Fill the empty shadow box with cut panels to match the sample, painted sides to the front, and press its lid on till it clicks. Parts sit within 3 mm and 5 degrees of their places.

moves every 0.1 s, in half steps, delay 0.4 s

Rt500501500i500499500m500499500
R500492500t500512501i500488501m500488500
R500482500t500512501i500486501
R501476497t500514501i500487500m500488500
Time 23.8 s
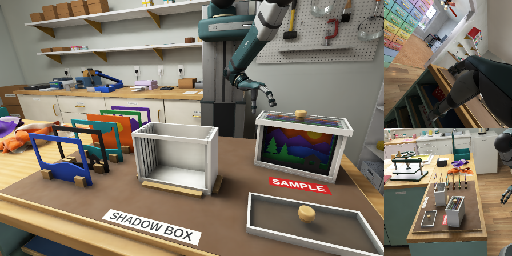C520 R567547429521588457532453418096t515488623i521606624m504606625e568451416

R501476497t500512500i500488500m500488500
R500484500t500512500i500488500m500488500
R500494500t500512500i500488500m500488500
Rt500511500i500488500m500488500
Rt500510500i500488500m500488500
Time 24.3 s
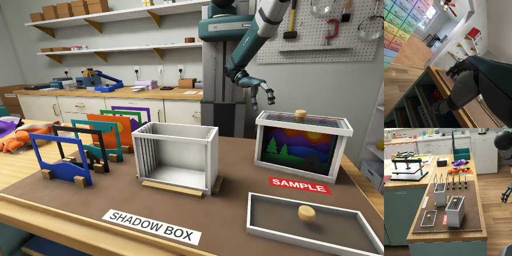C520 R568543428521588457532453418074t515503625i521590625m504593625e569448415

Rt500509500i500495500m500488500
Rt500508500i500495500m500495500
Rt500503500m500496500
Rt500500499i500499500m500499500
Rt500506499i500495499m500496499 B500500499
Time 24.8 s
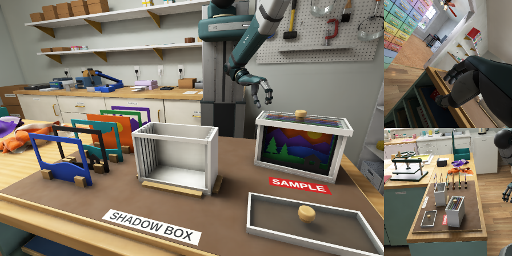C520 R568542428521588458532453418037t515520625i521571625m504573626e569446415

Rt500504499i500497499m500499499 B500500494
Rt501509499i500494499m500498499 B500500485
Rt500499501i500502501m500501501 B500500474
Rm500501501 B500500465
B500500456
Rt500498500 B501500447
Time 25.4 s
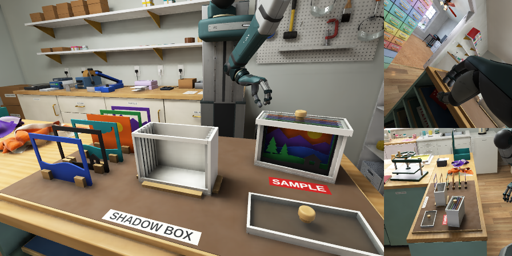C520 R567542428521588457531453418023t515528624i521565625m504566625e568446415

B501500440
R497500500 B500500433
B500500428
B501500424
R500498500503500500500 B501500421
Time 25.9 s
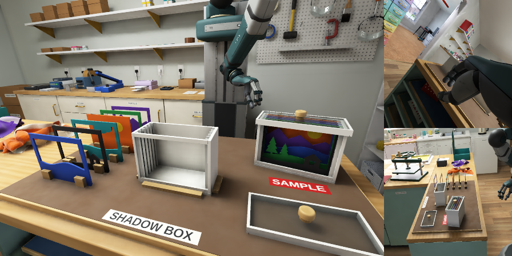C520 R556542425515588455519453414025t515527625i521567626m504567625e555446412

R498500499 B500500419
R497500500500500500500 B500500419
R499500502 B501500420
B501500422
B500500425
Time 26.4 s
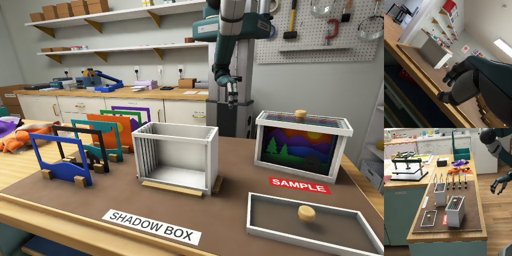C520 R533542423502588453495453412025t515527624i521567626m504567625e529446410

B500500429
B500500435
B501500443
R500500500 B501500451
B500500460
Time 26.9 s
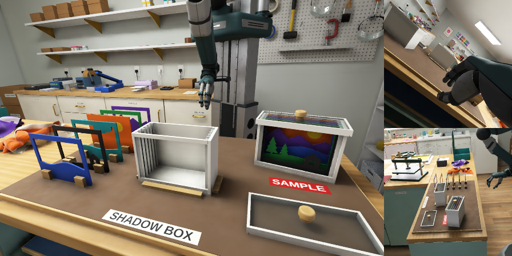C520 R508542428488588455470453417025t515527624i521567626m504567625e501446417

B500500469
R502498500 B500500478
B500500488
B501500494
R502500500 B505500489
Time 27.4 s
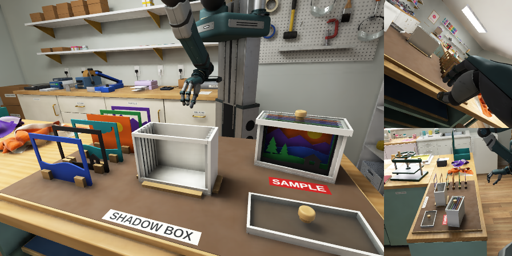C520 R493542436479588458453453425025t515527624i521567626m504567625e483446427

B510500477
B514500464
R496502500 B519499453
B523499442
R498500502 B526498435
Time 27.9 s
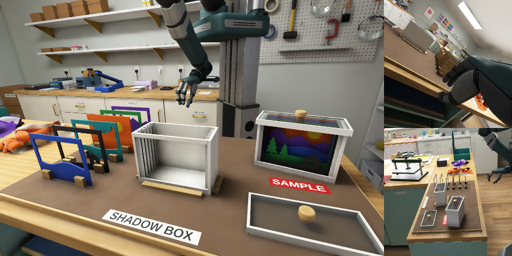C520 R489542438477588459450453427025t515527624i521567626m504567625e478445429

B528498429
B530498425
B531498424
B531498423
B530498425
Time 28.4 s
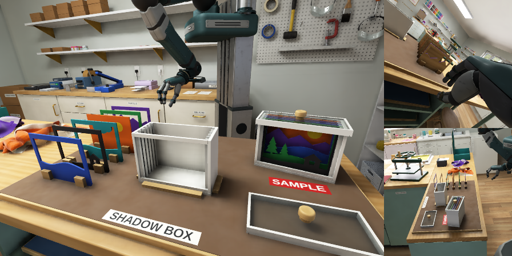C520 R467542445470588464437453438025t515527624i521567626m504567625e455446439

B528498429
B526498436
B523498445
B519499455
B514499466
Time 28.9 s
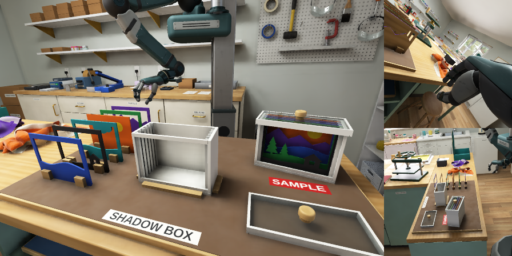C520 R437542464461588474422453458025t515527624i521567626m504567625e424446461

B509499477
R502498499 B504499489
hold
R502500499
hold
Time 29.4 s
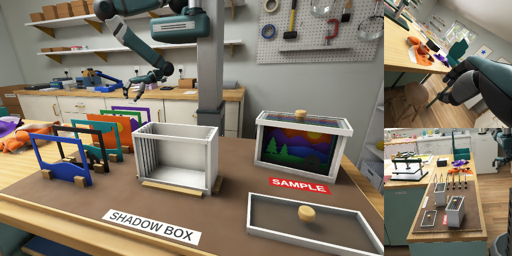C520 R419542481457588482415453474025t515527624i521567626m504567625e406446481

R500500500
hold
hold
B500500500 E504500
E518502
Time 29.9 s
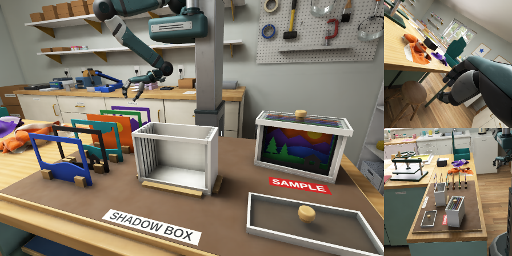C520 R418542483456588483415453476025t515527624i521567626m504567625e405446483

E541505
E570508
E599511
E625514
E646517
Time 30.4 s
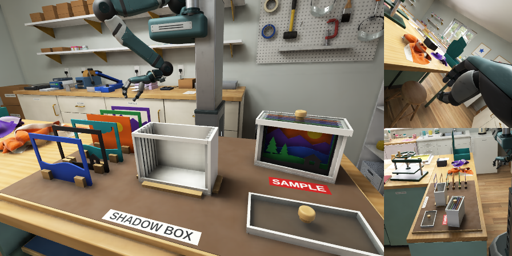C520 R418542483456588483415453476025t515527624i521567626m504567625e405446483

E661519
E669519
E669519
E663519
E650517
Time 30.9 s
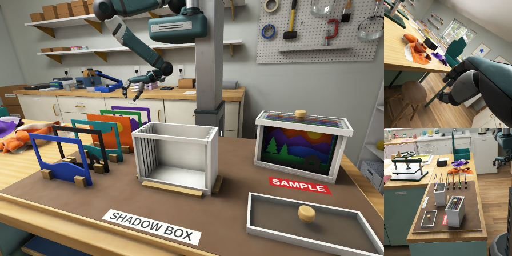C520 R418542483456588483415453476025t515527624i521567626m504567625e405446483

E632515
E608512
E579509
E547506
hold
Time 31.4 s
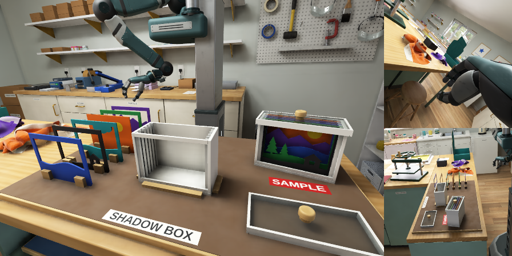C520 R418542483456588483415453476025t515527624i521567626m504567625e405446483

hold
hold
hold
hold
hold
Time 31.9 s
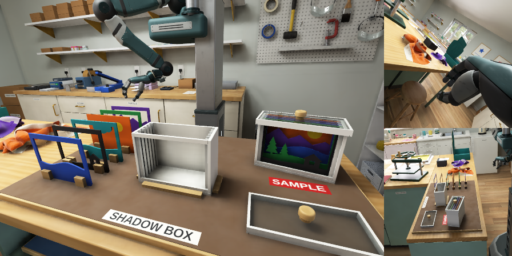C520 R418542483456588483415453476025t515527624i521567626m504567625e405446483

R488496489501496497500
R473490475503494495500
R460486460504490492500
R450482449506488492500
R443472434507484489500
R444460421508482487500
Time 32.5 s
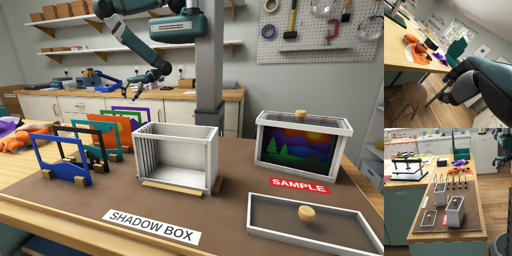C520 R417541481458589483415455474025t515526624i521567626m504567625e405444482

R452450415510480486500
R465442410511478488500
R484438409511476488500
R502438407512476486500
R523442409512474486500
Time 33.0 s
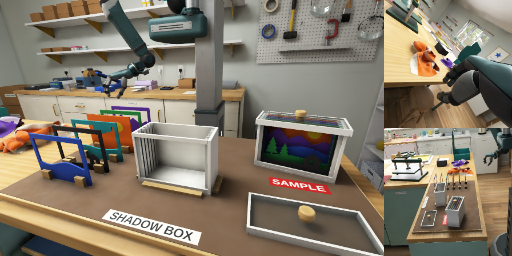C520 R403534464469594484415465460025t515526624i521567626m504567625e409418473

R543450411513470488500
R561462415513468489500
R570474417512468490500
R563486409510470491500
R552494400506472494500
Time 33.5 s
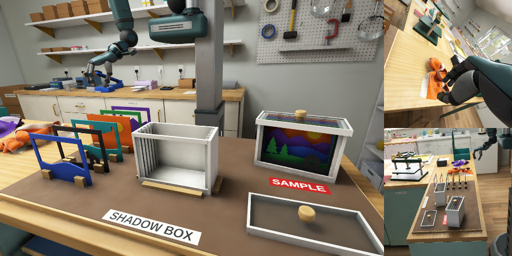C520 R403519441483598489424480438025t515526624i521567626m504567625e427386466

R539500393505476496500
R532500389503478497500
R525500387501480497500
R521500388500482500500
R519500387498484501500
